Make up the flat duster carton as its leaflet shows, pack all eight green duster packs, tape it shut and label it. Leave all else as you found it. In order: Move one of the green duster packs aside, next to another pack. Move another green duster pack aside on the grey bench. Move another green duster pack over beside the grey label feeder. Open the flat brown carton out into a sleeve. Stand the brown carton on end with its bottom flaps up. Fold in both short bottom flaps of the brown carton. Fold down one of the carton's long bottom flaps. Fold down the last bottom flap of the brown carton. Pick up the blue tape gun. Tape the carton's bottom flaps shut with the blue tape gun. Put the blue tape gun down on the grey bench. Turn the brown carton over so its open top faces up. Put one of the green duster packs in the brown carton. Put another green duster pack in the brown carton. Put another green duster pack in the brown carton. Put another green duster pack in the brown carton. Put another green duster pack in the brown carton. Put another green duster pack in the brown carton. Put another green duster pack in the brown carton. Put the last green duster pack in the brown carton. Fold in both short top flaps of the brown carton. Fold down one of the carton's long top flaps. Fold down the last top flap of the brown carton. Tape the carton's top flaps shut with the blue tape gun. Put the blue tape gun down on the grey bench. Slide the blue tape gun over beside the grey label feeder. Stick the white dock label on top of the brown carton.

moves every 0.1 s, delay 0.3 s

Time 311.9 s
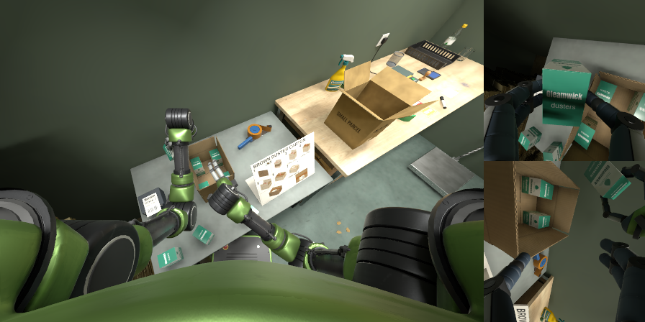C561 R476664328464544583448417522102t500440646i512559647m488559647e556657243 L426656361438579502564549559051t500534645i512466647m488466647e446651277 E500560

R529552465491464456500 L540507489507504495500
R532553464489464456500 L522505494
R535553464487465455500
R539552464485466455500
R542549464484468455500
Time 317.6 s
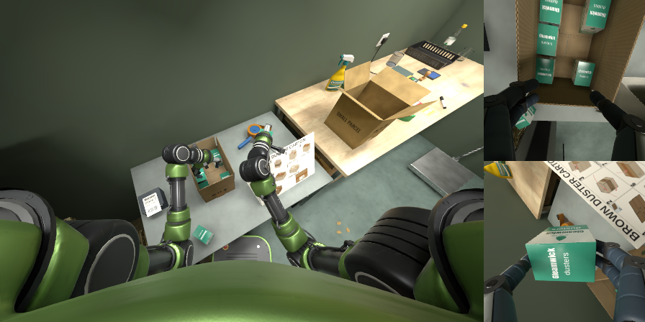C561 R525642358515571569475570433077t500452646i512546647m488546646e554657246 L462673334508599507588490547073t500546645i512455647m488455647e445657244 E500560

L517557456488530513500
L506554464490531520500
L500543473493528521500
R500500499501500500500 L498526482496519515500
hold
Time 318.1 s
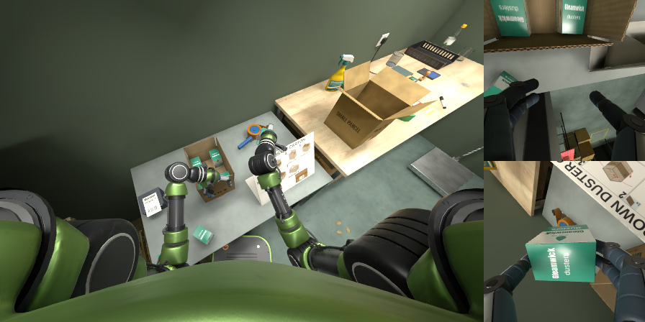C561 R527650366507573568469566432077t500452646i512546647m488546646e554657246 L476682312529595490591476532073t500546645i512455647m488455647e445655229 E500560

hold
hold
hold
R500499499
hold
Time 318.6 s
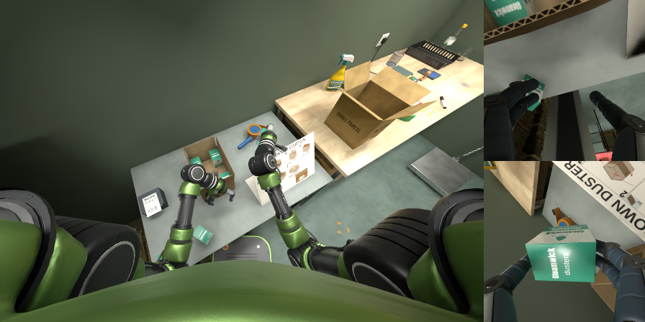C561 R527651366507573568469567432077t500452646i512546647m488546646e555657245 L476693305507598479599495509073t500546645i512455647m488455647e443656231 E500560

B500498506
B501495516
B502491529
B502488540
B503484550
B504482559
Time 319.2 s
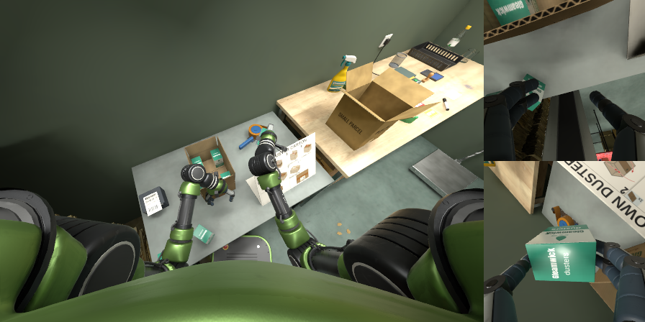C561 R528650366507572569469567433077t500452646i512546647m488546646e555657245 L476693305507598479600495508073t500546645i512455647m488455647e444656231 E500560

B504479566
B504478572
B505477576
B506476579
B506476579
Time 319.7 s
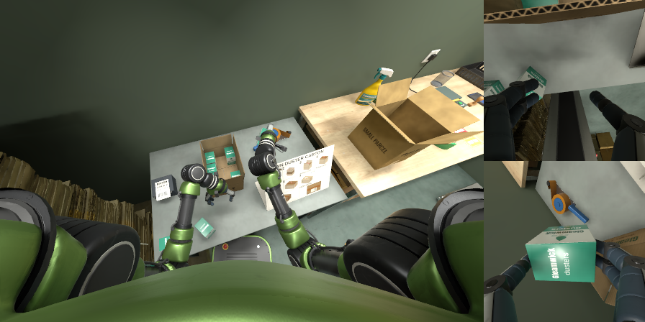C561 R527651366507572569469567433077t500452646i512546647m488546646e555657246 L476693305507598479600495509073t500546645i512455647m488455647e443656231 E500560

B505476578
B505478575
B504479569
B504481562
B503483554
